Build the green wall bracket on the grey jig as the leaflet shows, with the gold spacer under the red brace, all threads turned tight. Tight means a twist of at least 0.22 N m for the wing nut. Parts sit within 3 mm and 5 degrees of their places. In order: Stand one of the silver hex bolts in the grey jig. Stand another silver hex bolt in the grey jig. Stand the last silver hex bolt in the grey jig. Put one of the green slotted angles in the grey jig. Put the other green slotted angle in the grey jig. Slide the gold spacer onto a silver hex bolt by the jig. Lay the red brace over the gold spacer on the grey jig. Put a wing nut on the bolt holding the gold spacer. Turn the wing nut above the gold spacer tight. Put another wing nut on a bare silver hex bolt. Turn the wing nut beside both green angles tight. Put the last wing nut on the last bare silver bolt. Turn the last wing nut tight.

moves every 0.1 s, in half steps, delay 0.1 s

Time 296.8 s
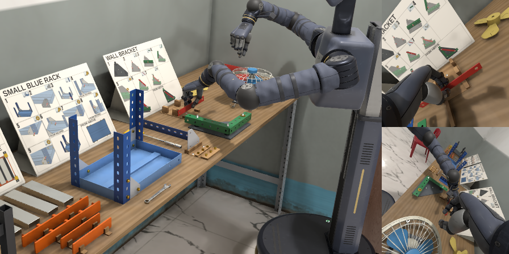C524 R561647800500600499443500418007t515531624i515563625m506543574r490540566l479539559e629622872 L509697768492600505585510449000t516458622i523444624m506444624r490457556l478458551e558654675

L509486492519504530500
L512498489523506538500
L515512489528506542500t501495498e537558445
L513522490527506539500e543566455
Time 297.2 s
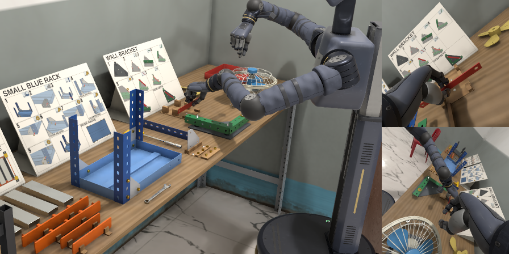C524 R561647800500600499443499418007t515531624i515563625m506543574r490540566l479539559e629622872 L510696767471594519579535449000t516458622i523444624m506444624r490457556l478458551e561659668

L510524495526504535500e547570469
L505524497519504530500t500495499i499503499
L504520498516504524500
L501520498510502513500
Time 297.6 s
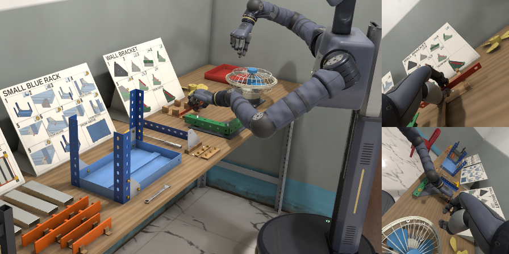C524 R561647800500600499443500418007t515531624i515563625m506543574r490540566l479539559e629622872 L511701767450578537564562456000t516458622i523444624m506444624r490457556l478458551e572675660

L501518498503500505500
L498510499t501494498i500504499m500503499
hold
hold
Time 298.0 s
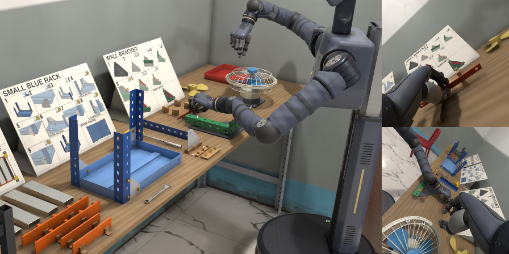C524 R561647800500600499443500418007t515531624i515563625m506543574r490540566l479539559e629622872 L511703767448577538563564456000t516458622i524444625m506444624r490457556l478458551e575678660

Li499504499
Lt500495498i499503499
Lt500498500i500501500m500501500
Lt500501500i500499500m500499500
Lt500502500i500498500m500498500
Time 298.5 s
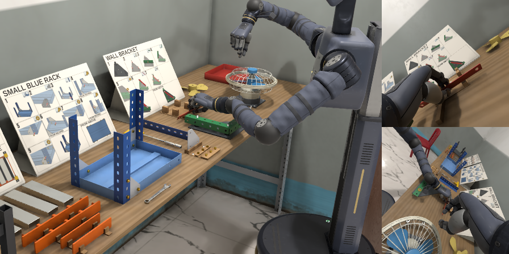C524 R561647800500600499443500418007t515531624i515563625m506543574r490540566l479539559e629622872 L511703767448577538563564456000t516458623i523444625m506444624r490457556l478458551e575678660

Lt500503500i500496500m500496500
Lt500504500i500495500m500495500
Lt500510500i500492500m500493500r500502504l500502504
Lt499512501m500494501l500501503
